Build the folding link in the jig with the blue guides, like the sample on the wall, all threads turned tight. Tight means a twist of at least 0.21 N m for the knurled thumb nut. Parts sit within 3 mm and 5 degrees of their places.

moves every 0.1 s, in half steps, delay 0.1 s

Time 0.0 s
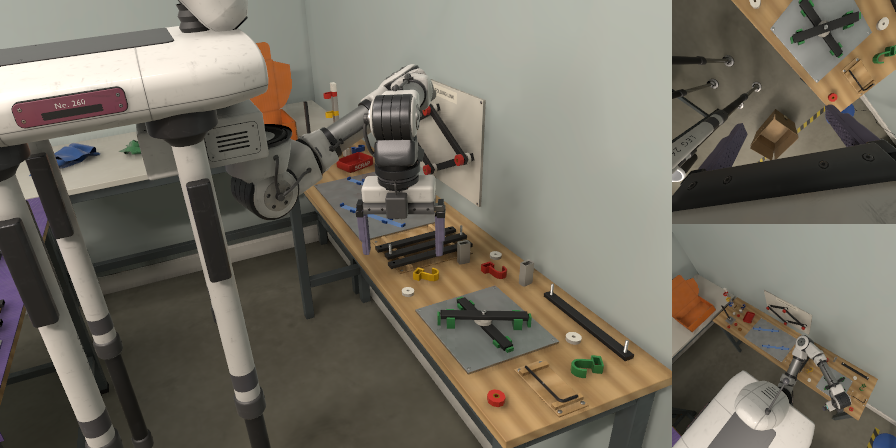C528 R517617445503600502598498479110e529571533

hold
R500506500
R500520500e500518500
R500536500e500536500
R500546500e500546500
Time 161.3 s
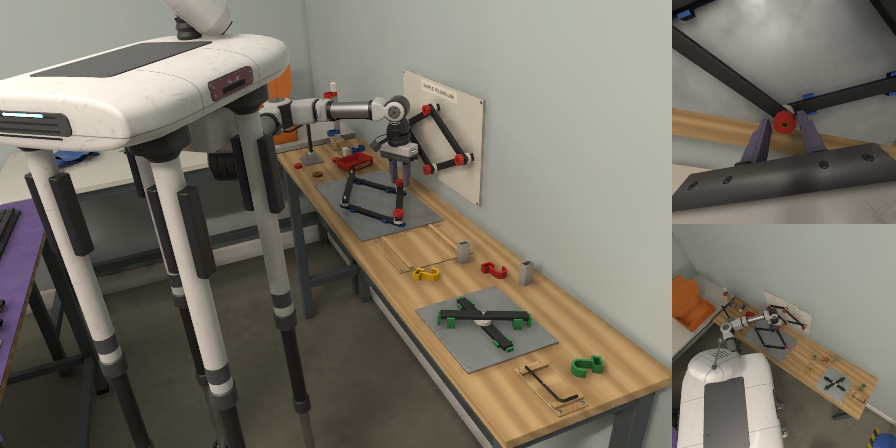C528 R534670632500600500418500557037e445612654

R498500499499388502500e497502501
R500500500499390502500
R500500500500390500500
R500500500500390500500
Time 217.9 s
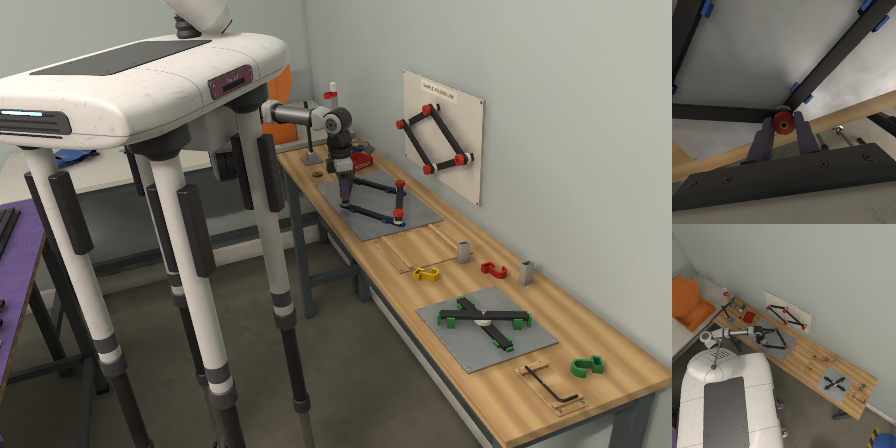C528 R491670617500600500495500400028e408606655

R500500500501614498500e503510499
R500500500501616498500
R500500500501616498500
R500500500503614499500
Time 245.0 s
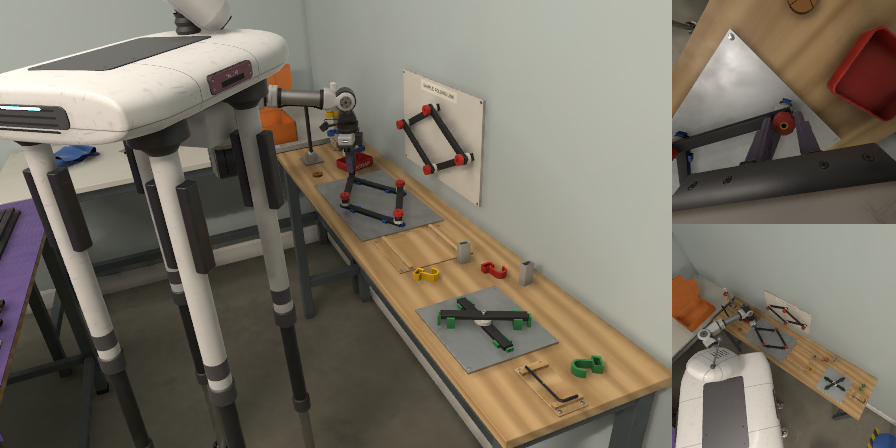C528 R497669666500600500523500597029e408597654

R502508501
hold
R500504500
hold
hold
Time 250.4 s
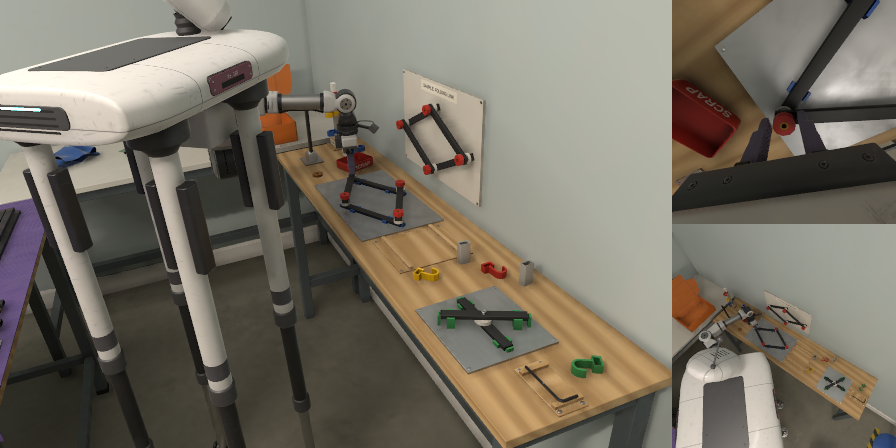C528 R497670666500600500524500403037e407603655

R498500499497386501500
R500500500499386502500
R500500500499386502500
R501500498498386499500e498494499
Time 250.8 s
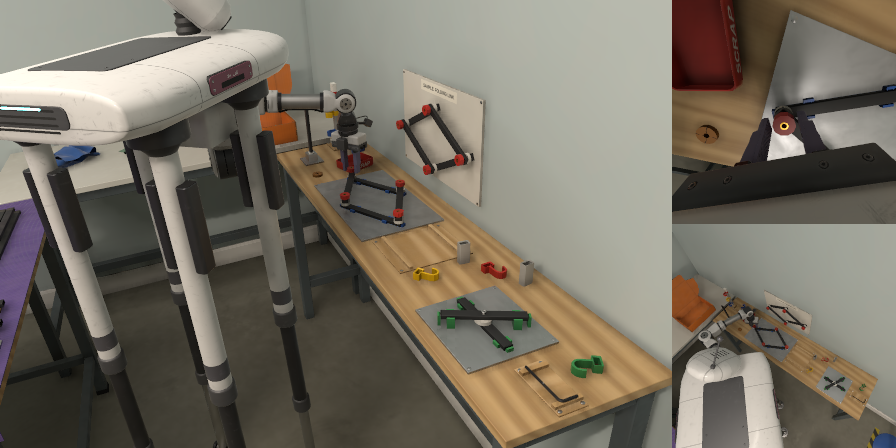C528 R497670666500600500588500453037e407601654

R500500500498384499500
R500498500499386502500
R500498500499386502500e500496500
R500500500497386501500
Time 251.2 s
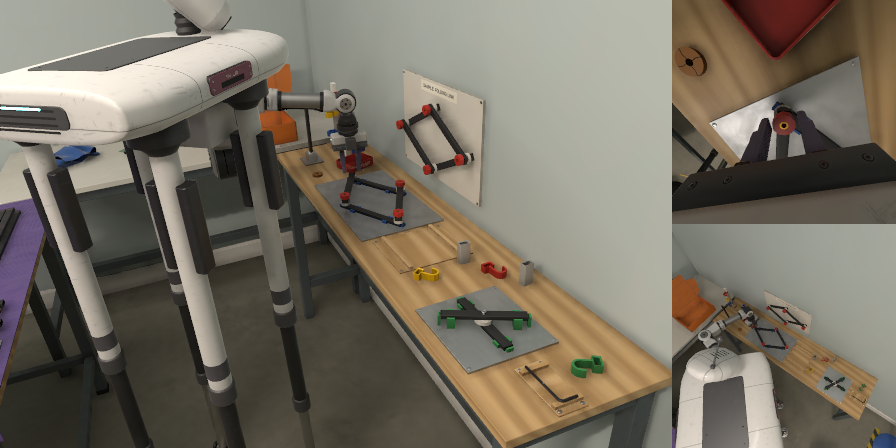C528 R497670666500600500594500535037e407600654

R500502500498386499500
R500500500500394500500
R500498500499432502500
hold
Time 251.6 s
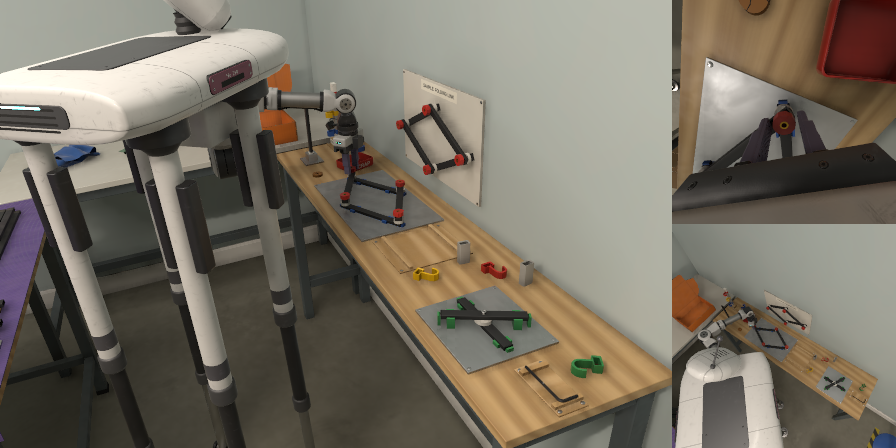C528 R497670666500600500549500587037e408598654

R500500500500496500500
hold
R500500500
R500500500500500500463
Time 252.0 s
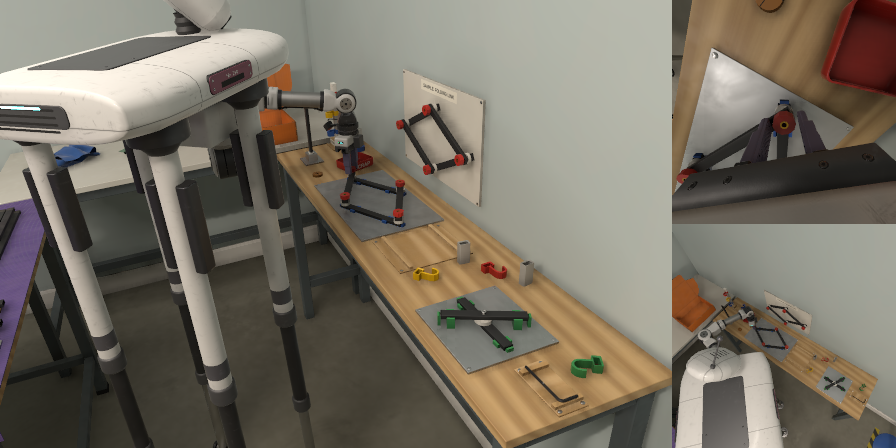C528 R497670666500600500547500588037e408598654

hold
R500500500
hold
hold
hold
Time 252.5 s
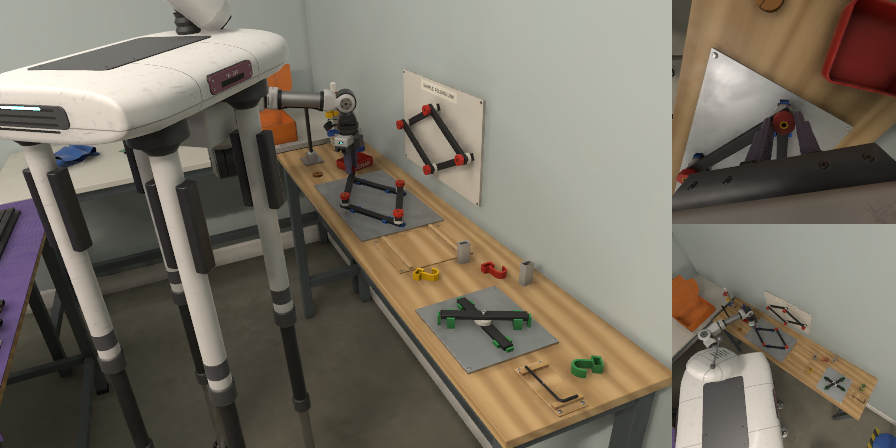C528 R497670666500600500547500588029e408598654

R500500500500508500500
R500500500500548500500
R500500500500590500500
R500500500501610498500
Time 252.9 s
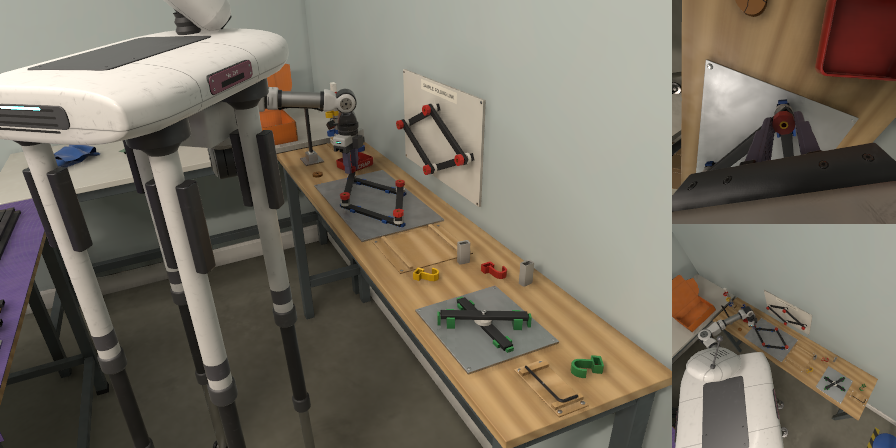C528 R497670666500600500574500568029e408599654

R500500500501614498500
R499500502503614499500
R502500501503614499500
R502502501504616497500
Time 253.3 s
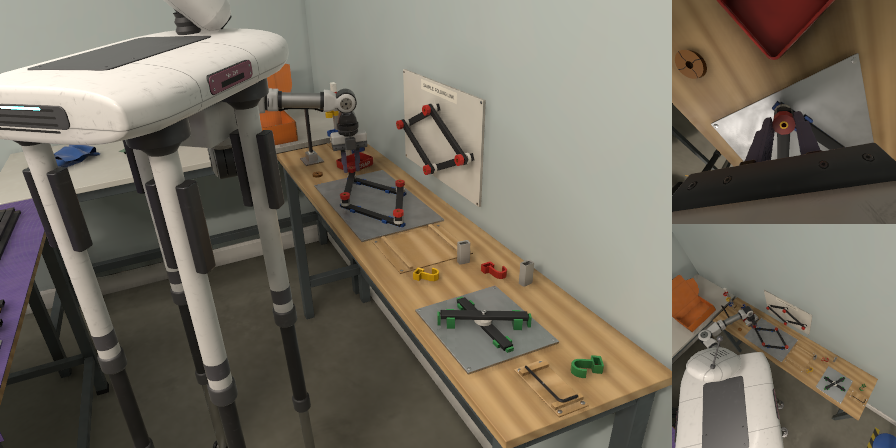C528 R497670666499600500600501491029e408601655

R502502501502616496500
R500502500501614498500
R502502501501614498500
R502502501501616498500
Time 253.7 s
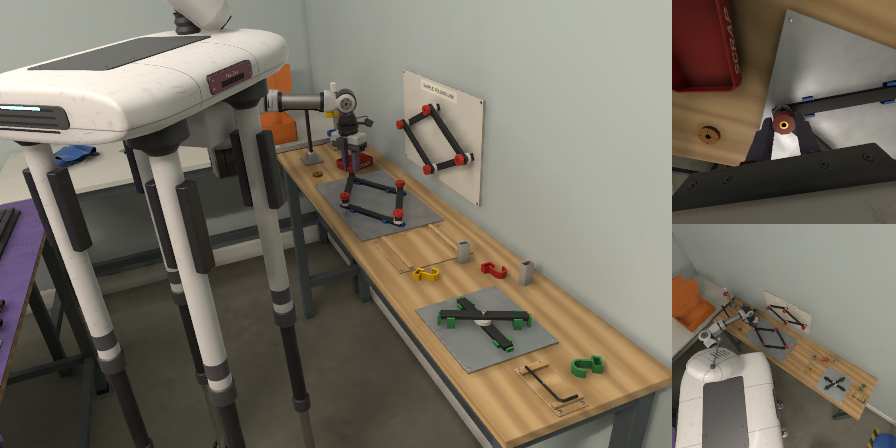C528 R497670666499600500559500419029e407602655

R502502501501616498500
R502502501501616498500
R502502501501614498500e496514500
R502502501502614496500
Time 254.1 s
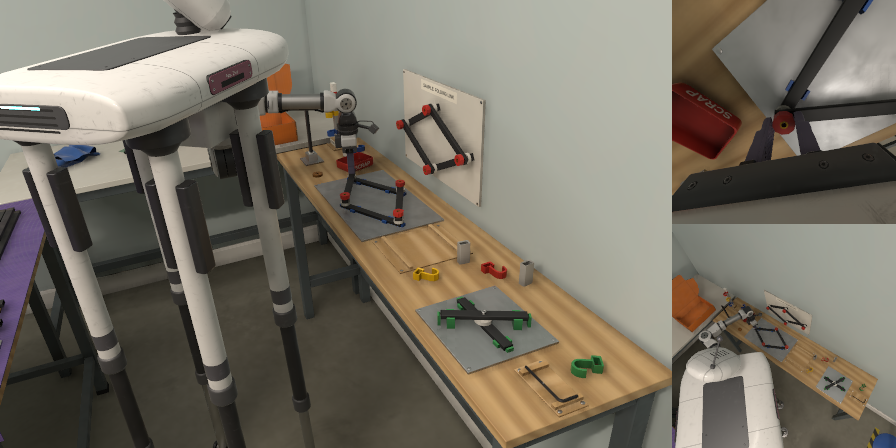C528 R497670666499600500478500402029e407604655

R502502501502616496500
R500502500501616498500
R500502500503614499500
R500502500503614499500
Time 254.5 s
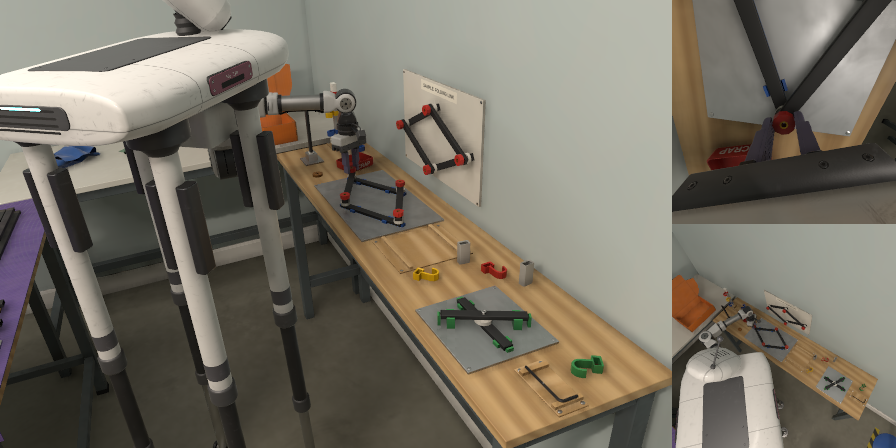C528 R497670666500600499413499451029e407605655

R500502500503616499500
R500502500503616499500
R500502500502616496500
R500502500501614498500
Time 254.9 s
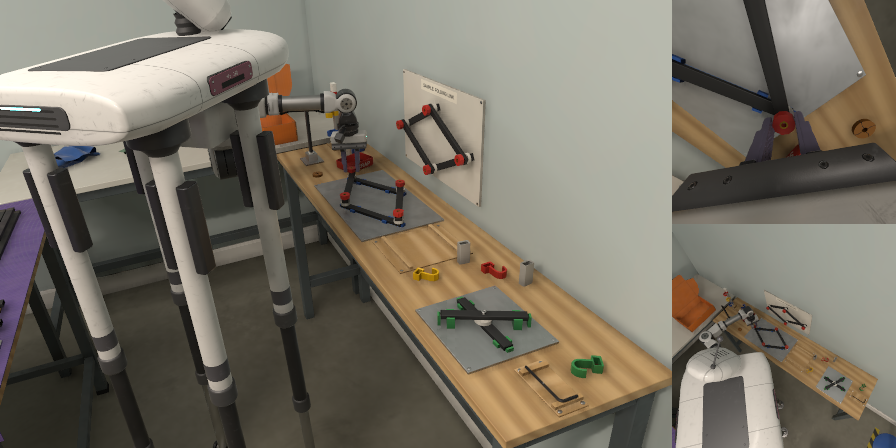C528 R497670666499600500406499534029e407606655

R500502500501614498500
R500502500501616498500
R500502500501608498500
R500502500501568498500
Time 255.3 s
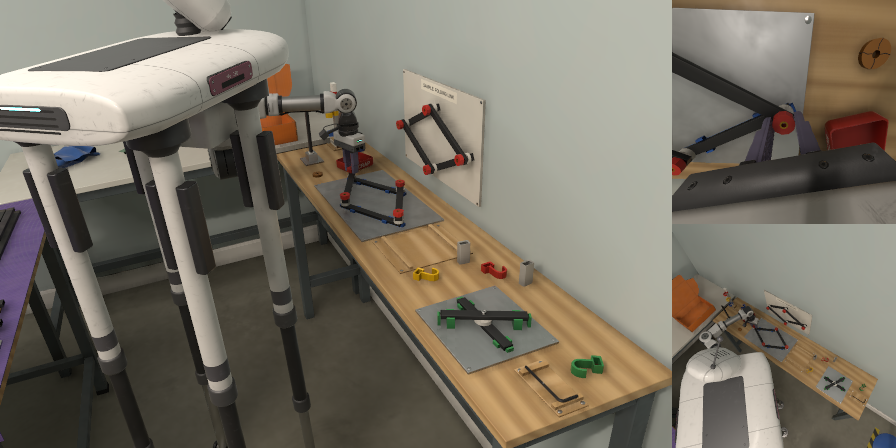C528 R497670666499600500461500592029e407606655

hold
R500502500501504498500
hold
R500502500500498500510
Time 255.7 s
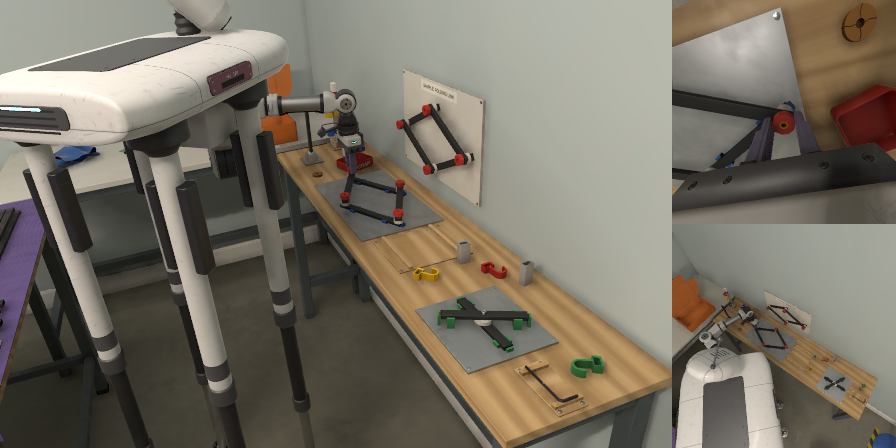C528 R497670666500600500472500596029e407606655

R500502500500496500508
R500502500500486500500
R500502500500448500500
R500502500498408499500
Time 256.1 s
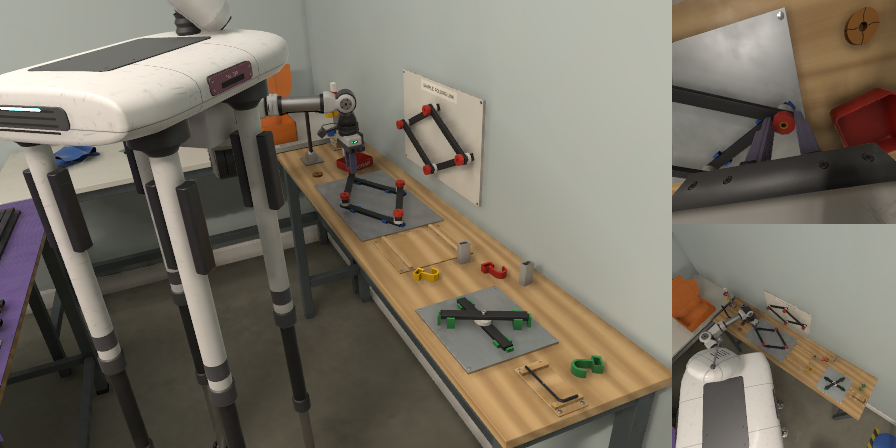C528 R497670666500600500456500590037e407606655

R500500500498388499500e500502500
R500498500497386501500
R500498500497386501500
R500500500497386501500
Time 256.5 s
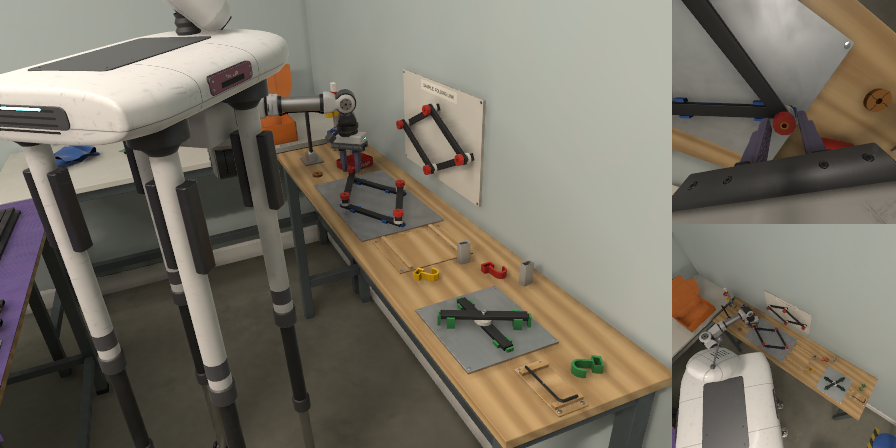C528 R497670666500600500404500529037e407606655

R500500500499386502500e500498500
R500500500499386502500
R500500500498386499500
R500500500498384499500
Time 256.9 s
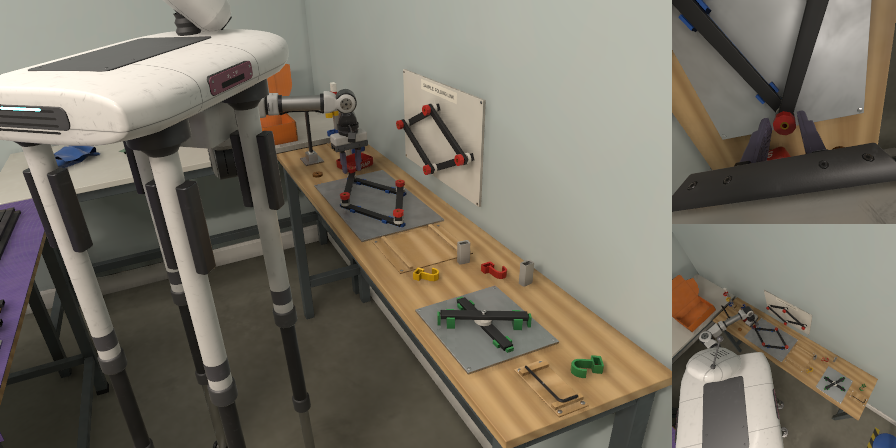C528 R497670666500600500415500448037e407605655

R500500500497384501500
R500500500499386502500e500498500
R500500500500386500500
R500500500500386500500
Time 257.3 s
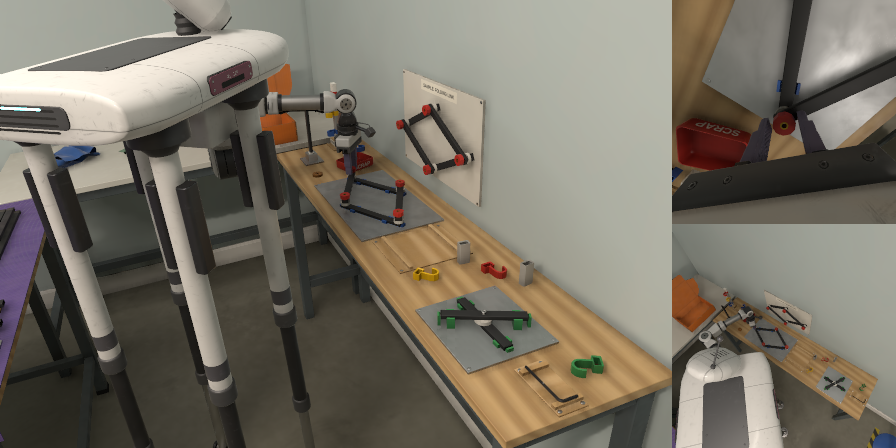C528 R497670666500600500483500402037e407604655

R500500500498386499500
R500500500498386499500
R500500500497386501500e500498500
R500500500497386501500
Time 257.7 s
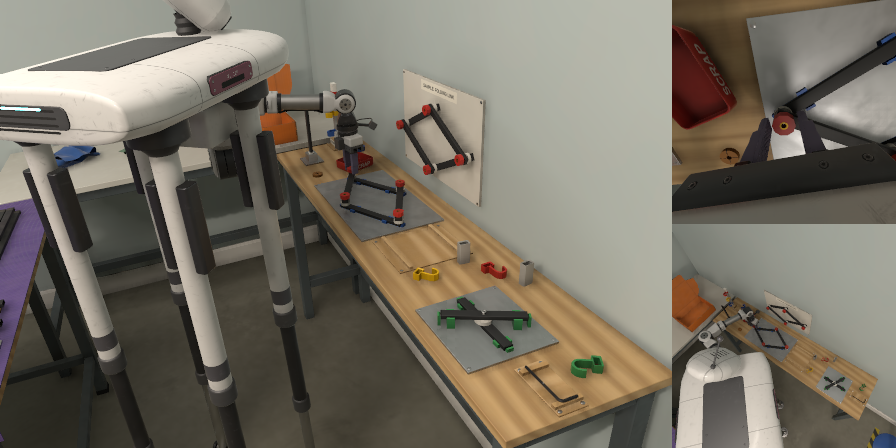C528 R497670666500600500562500421037e407603655

R500500500497386501500
R500500500499386502500
R500500500499386502500e500498500
R500500500500386500500
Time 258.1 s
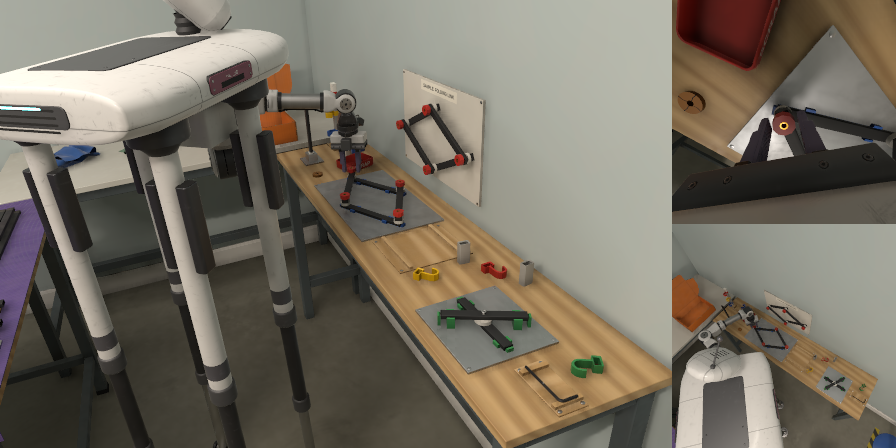C528 R497670666500600500600500493037e407601655

R500500500498386499500
R500500500497386501500
R500498500497386501500
R500500500499394502500
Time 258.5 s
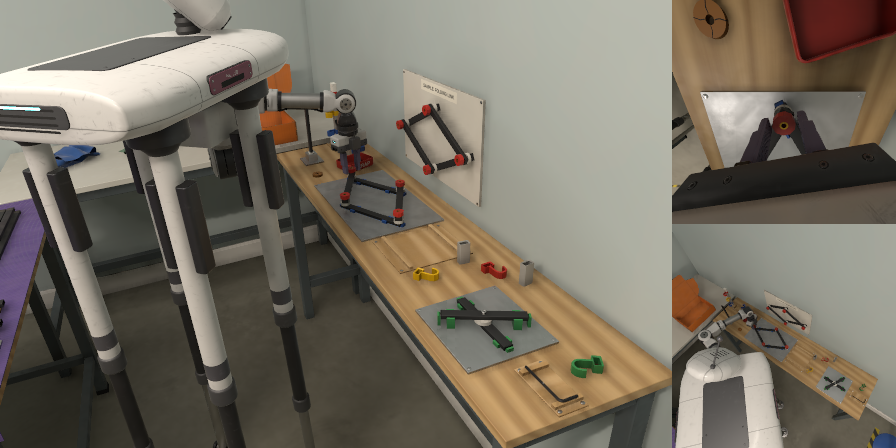C528 R497670666500600500572500570037e407600654

R500500500500432500500
R500500500500474500500
R500500500
hold
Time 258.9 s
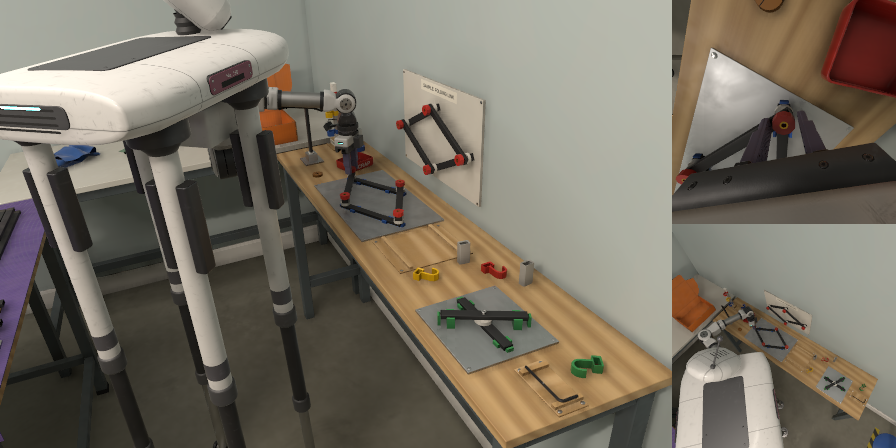C528 R497670666500600500547500588037e408598654

R500500500500500500463
hold
hold
hold
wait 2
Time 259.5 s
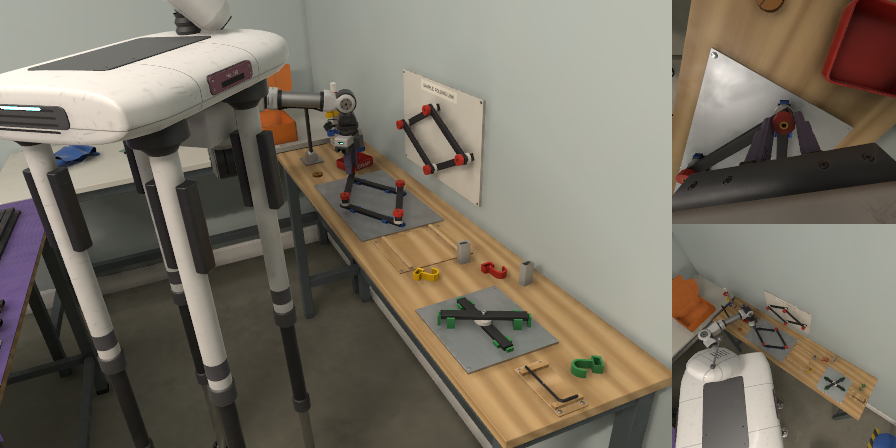C528 R497670666500600500547500588029e408598654

R500500500500508500500
R500500500500548500500
R500500500501590498500
R500500500503610499500
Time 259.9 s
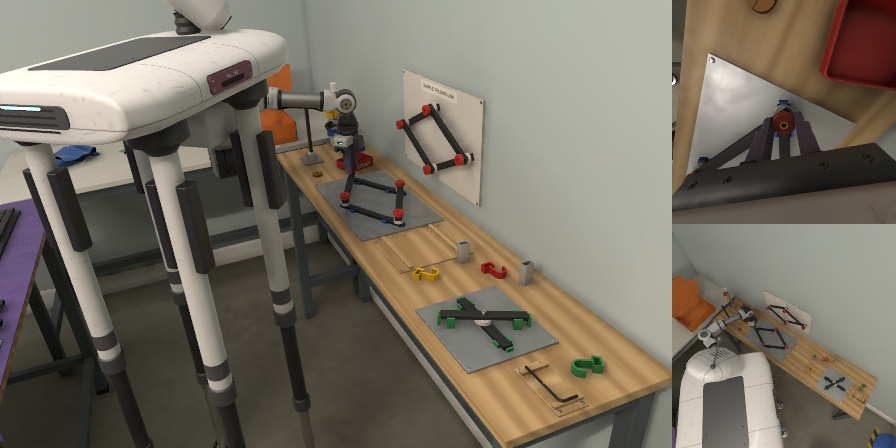C528 R497670666500600500566500575029e407599654

R500500500503614499500
R502500501503616499500e497514501
R502500501503616499500
R502500501502614496500
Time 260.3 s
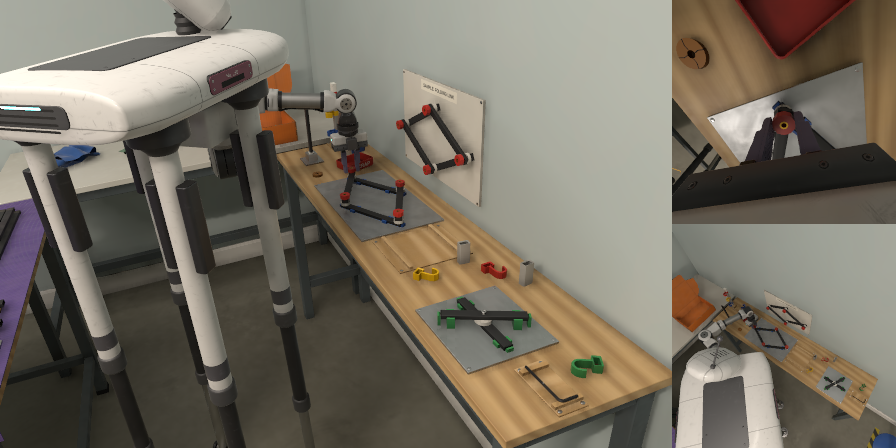C528 R497670666499600500600501500029e408602655

R500500500502614496500
R500500500502616496500
R500500500501616498500
R502500501501614498500
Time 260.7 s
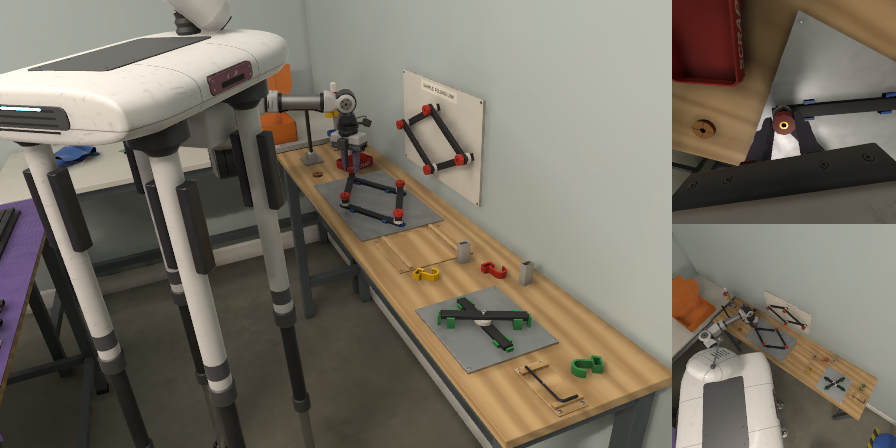C528 R497670666500600500567500425029e407603655

R502500501501614498500
R500500500501616498500
R500500500501616498500
R500500500501614498500
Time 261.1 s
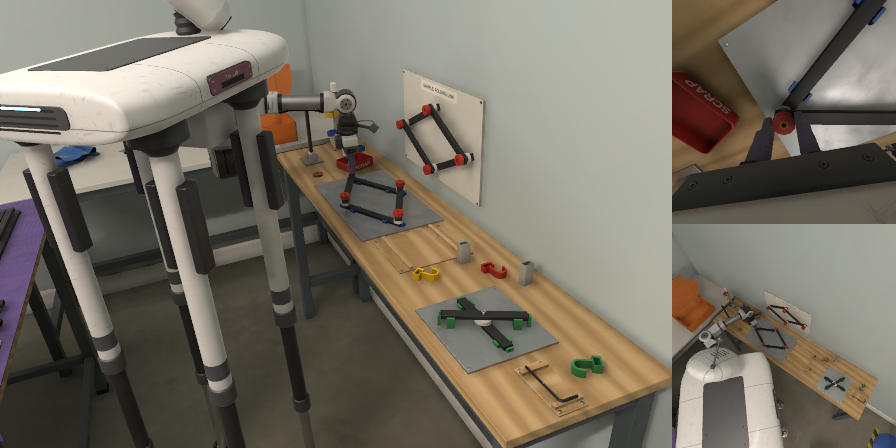C528 R497670666500600500488500401029e407604655

R500500500501614498500
R500500500503616499500
R500500500503616499500
R500500500503614499500
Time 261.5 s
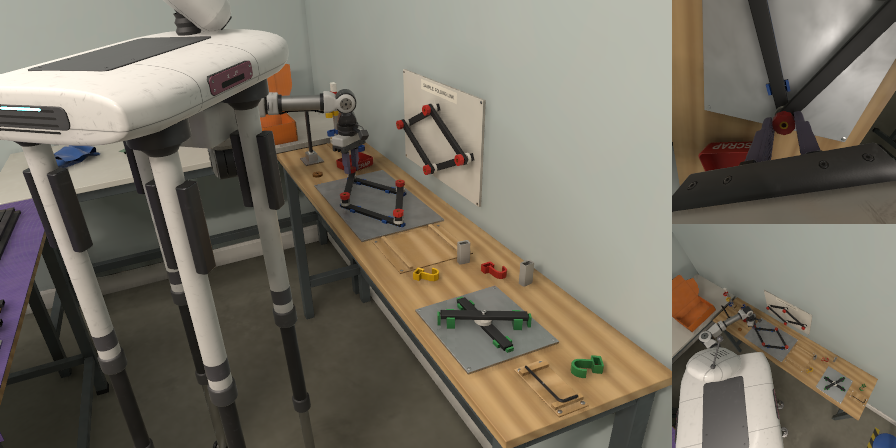C528 R497670666499600500418499443029e407605655

R500502500502614496500
R500500500502616496500
R500500500503616499500
R500502500503616499500
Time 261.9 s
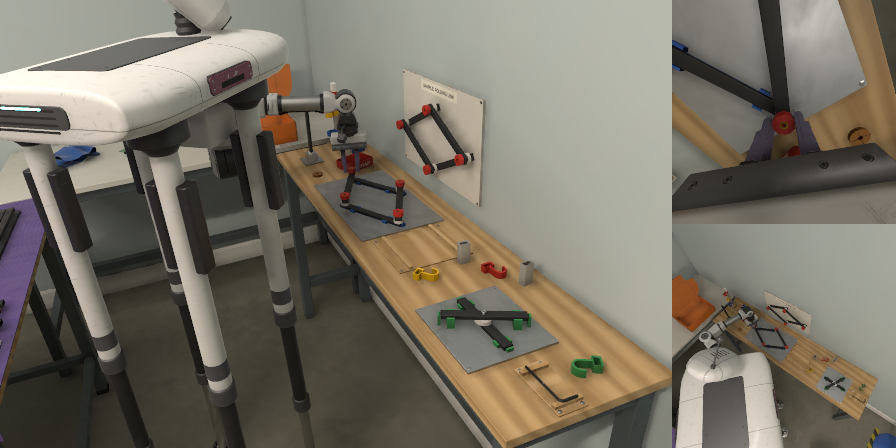C528 R497670666499600500403500523029e407605655

R500500500501614498500
R500502500501614498500
R500502500501608498500
R500500500501568498500
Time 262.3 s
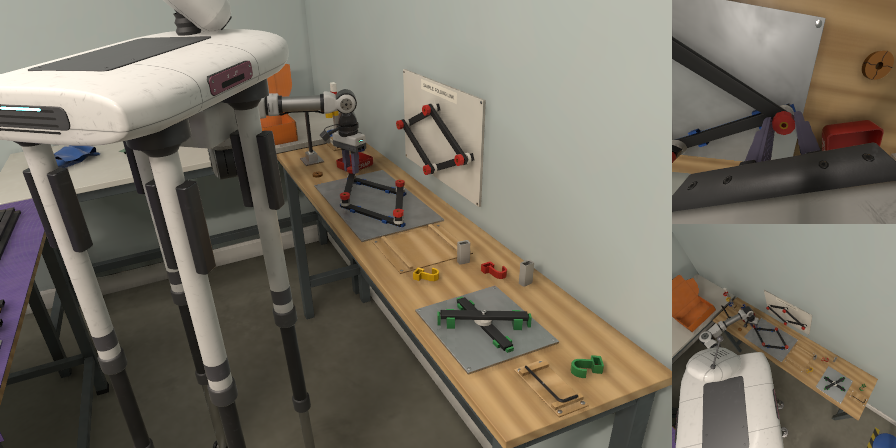C528 R497670666499600500452500588029e407606655

R500500500501526498500
hold
hold
R500500500500496500510
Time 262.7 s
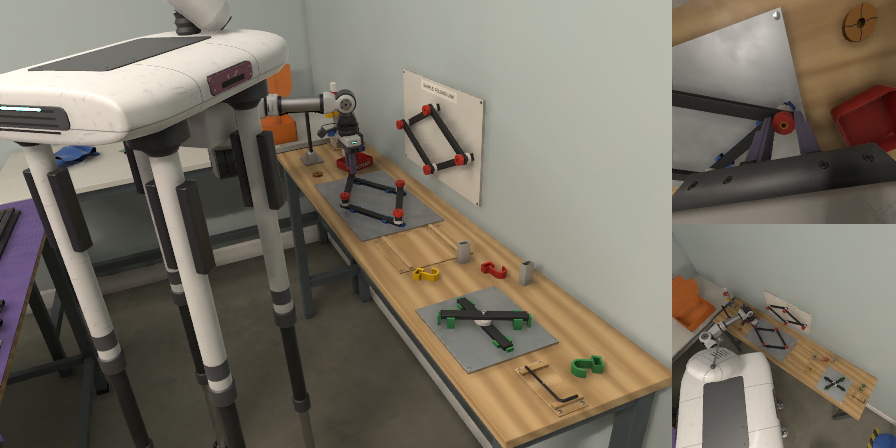C528 R497670666500600500472500596029e407606655

R500500500500486500508
R500500500498448499500
R500500500498408499500e500504500
R500500500497390501500
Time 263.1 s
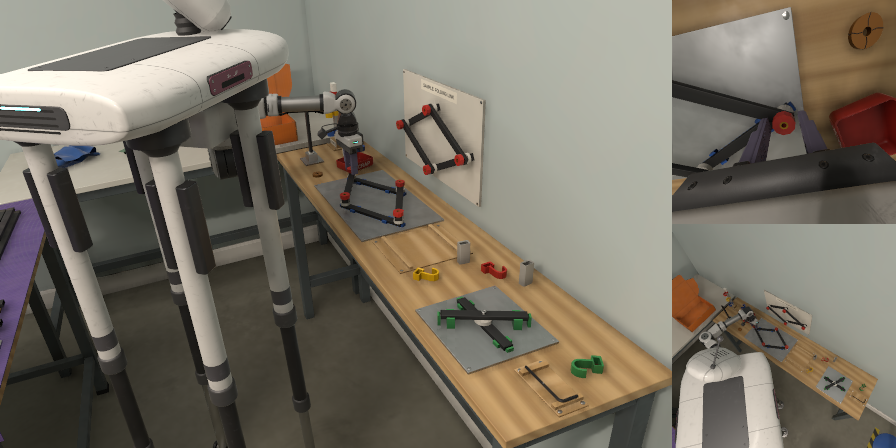C528 R497670666500600500448500585039e407606655

R500500500497386501500
R500500500499386502500
R500500500499386502500e500498500
R500500500498386499500
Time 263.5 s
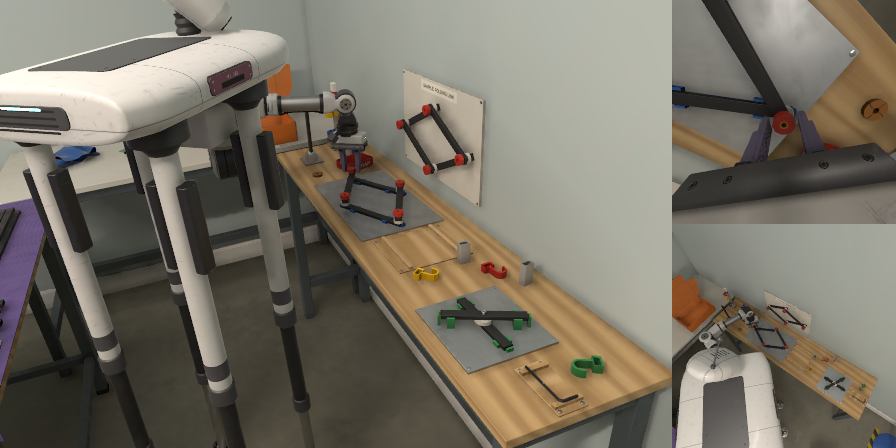C528 R497670666500600500402500518037e407605655

R500500500498386499500
R500500500497386501500
R500500500497386501500e500498500
R500500500500386500500
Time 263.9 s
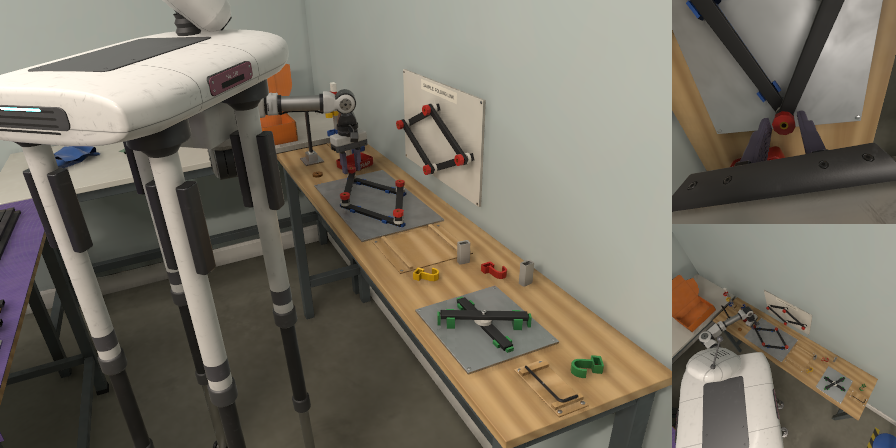C528 R497670666500600500421500439037e407605655

R500500500500386500500
R500500500497386501500
R502500501497386501500e502504501
R502500501500386500500
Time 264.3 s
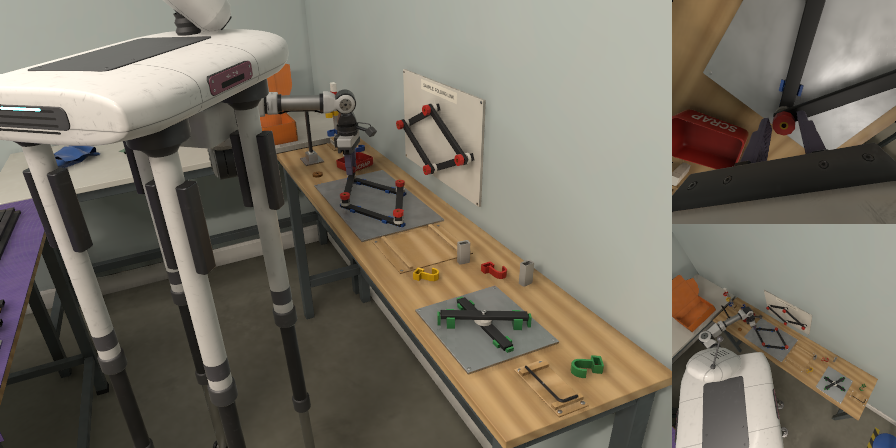C528 R497670666500600500493500400037e407604655

R500500500500386500500
R498500499498386499500
R500500500497386501500
R500500500497386501500
